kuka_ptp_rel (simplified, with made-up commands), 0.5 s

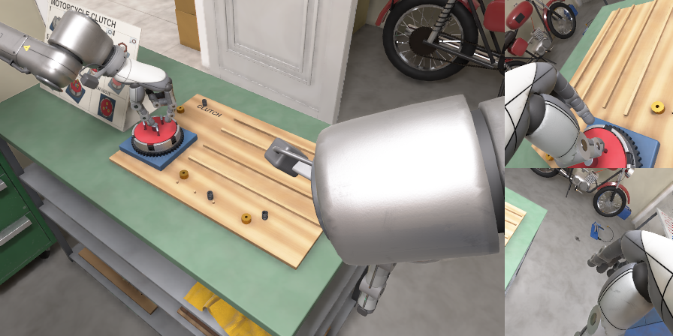R joints 82 93 -57 115 -93 75 -135, 534 -317 304, 0 0 -100, 100 0 0, 104, tips 9 -10 133, 25 112 135, 7 113 135, -11 113 131. L joints 65 86 -77 132 54 -47 55, 572 285 116, 0 0 -100, -92 39 0, 10, tips 15 -32 134, 16 -69 136, 7 -47 76, -11 -44 71. Torso joints 588. Camera 283 -391 659, 45 55 -71, 76 -65 -2

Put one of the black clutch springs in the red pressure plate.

R: PTP_REL {A1 0.34, A2 0.03, A3 0.18, A4 -0.12, A5 0.30, A6 0.40, A7 -0.13}
L: PTP_REL {A1 6.25, A2 -12.95, A3 -3.77, A4 -2.17, A5 5.57, A6 2.78, A7 -13.80}
L: GRIP(10.6)
L: SET_middle({middle_x 0.6, middle_y 0.2, middle_z 2.9})
SET_torso({t1 -3.2})
